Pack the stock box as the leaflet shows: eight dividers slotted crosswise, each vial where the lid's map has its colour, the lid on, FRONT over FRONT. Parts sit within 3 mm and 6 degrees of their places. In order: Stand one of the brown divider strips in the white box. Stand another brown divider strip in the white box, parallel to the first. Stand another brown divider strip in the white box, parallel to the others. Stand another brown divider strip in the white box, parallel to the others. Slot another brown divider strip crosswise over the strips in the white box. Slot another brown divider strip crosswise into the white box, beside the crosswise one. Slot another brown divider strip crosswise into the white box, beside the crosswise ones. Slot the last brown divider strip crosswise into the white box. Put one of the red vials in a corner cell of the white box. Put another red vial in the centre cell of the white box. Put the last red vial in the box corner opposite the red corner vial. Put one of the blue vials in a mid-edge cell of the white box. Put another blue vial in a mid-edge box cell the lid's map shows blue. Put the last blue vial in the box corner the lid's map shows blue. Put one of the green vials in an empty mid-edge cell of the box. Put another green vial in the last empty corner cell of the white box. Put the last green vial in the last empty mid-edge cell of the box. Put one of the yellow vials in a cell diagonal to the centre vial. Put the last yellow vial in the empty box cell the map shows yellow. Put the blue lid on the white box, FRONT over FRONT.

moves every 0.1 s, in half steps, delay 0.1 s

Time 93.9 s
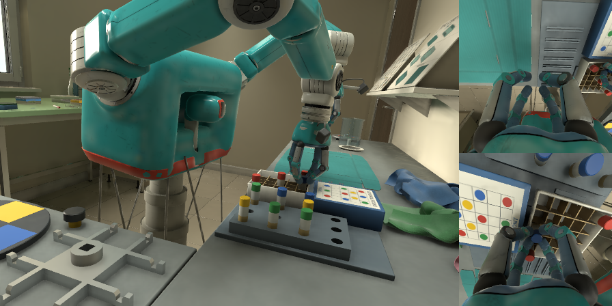C513 R546547402496600499434498575019t500484623i518500624m500517624r485500623e505467349 L570522451498600499546500411021t500517623i517500623m500483623r483500623e560443519

R498494500t500494500m500505499r493500500
R500488500
R500476500i501500500
R498466498
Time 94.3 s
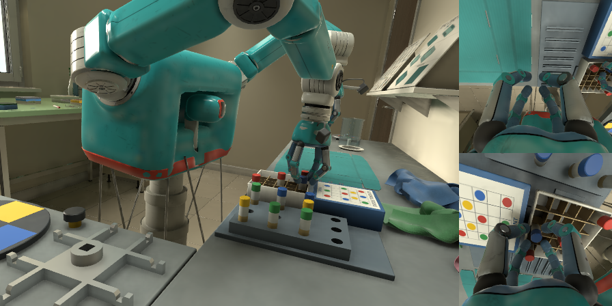C513 R546545402496600499434498575030t500479623i522500623m500522623r479500623e505466349 L570521451498600499546500411021t500517623i517500623m500483623r483500623e560443519

R496460486r499500500
R493464468t500499500
R490478442502500498500e465490455
R486494420502500496500e454494441
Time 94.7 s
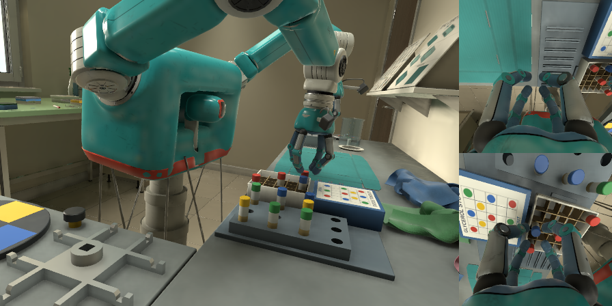C513 R545539397497600499434498575031t500478623i522500623m500522623r478500623e500463343 L570521451498600499546500411021t500517623i517500623m500483623r483500623e560443519

R485504412502500496500e452502439
R484508418
R490514442500500498500
R493518468
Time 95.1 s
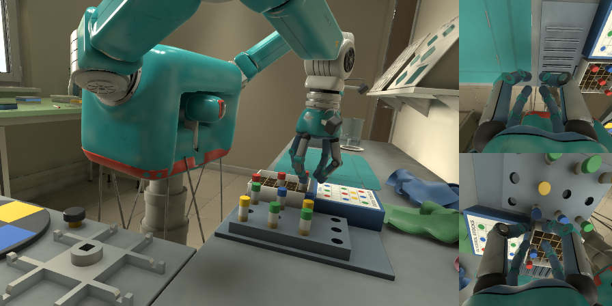C513 R543541378499600501434499575031t500478623i522500623m500522623r478500623e491465332 L570521451498600499546500411021t500517623i517500623m500483623r483500623e560443519

R496512488
hold
hold
hold
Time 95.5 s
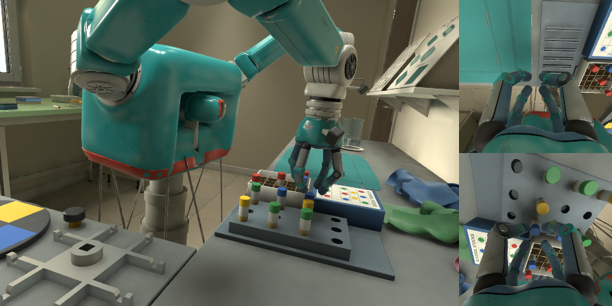C513 R542543376499600501434499575031t500478623i522500623m500522623r478500623e490466331 L570521451498600499546500411021t500517623i517500623m500483623r483500623e560443519

R500508500t500504500i495500500m500496500r505500500
R500520500
R500520500t500504500i495500500r505500500
R500512500t500504500i495500500m500496500r505500500
R498506502t500504500i495500500m500496500r505500500
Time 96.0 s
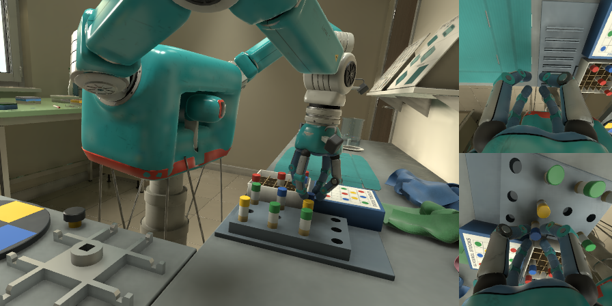C513 R543547376499600501434499575022t500482623i517500623m500518623r483500623e491468331 L570521451498600499546500411021t500517623i517500623m500483623r483500623e560443519

Rt500504500i495500500m500496500r505500500
Rt500504500i495500500m500496500r506500500
Rt500504500i500500499m500496500r501500499
Rt500501500i495500498m500497499r505500498
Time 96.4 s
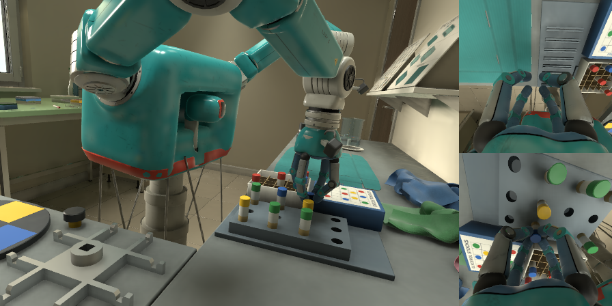C513 R543547376499600501434499575015t500486623i515500624m500515624r486500624e491468331 L570521451498600499546500411021t500517623i517500623m500483623r483500623e560443519

R498494500t500506496i487500493m500490494r512500493
R498480500t500511493i480500489m500483490r519500489
R500462500t500513493i479500488m500481489r521500488
R498440504t500511493e486466506
